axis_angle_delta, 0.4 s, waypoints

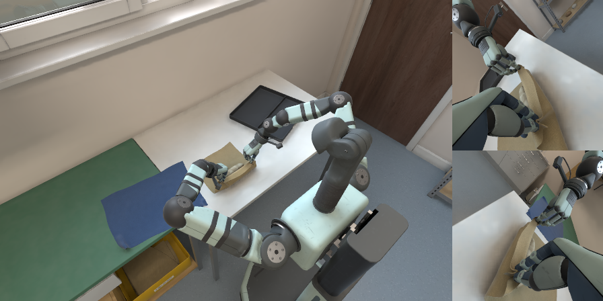R 471 -94 859, 1 0 -100, 17 98 0, 0, tips 13 33 105, 19 42 106, 2 39 106, -11 39 102. L 471 83 859, 0 0 -100, -18 98 0, 0, tips 10 -36 105, 17 -44 106, 3 -45 106, -11 -38 102. Base. Camera -92 504 1875, 51 -41 -76, -63 -78 -1

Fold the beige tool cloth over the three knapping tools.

right position: 2.8 0.0 -2.3; rotation: -0.01 -0.18 -0.98 0.7; thumb: 0.2 2.0 -0.8; index: -0.3 -1.3 -0.5; middle: 0.1 -0.5 -0.3; ring: 0.0 0.0 0.0
left position: 2.8 0.0 -2.4; rotation: -0.18 -0.67 -0.72 0.2; gripper: 0.1; thumb: 0.5 -2.0 -0.8; index: 0.0 1.3 -0.5; middle: 0.1 0.8 -0.4; ring: 0.0 -0.1 0.0
base: 0.0 0.0 -0.1
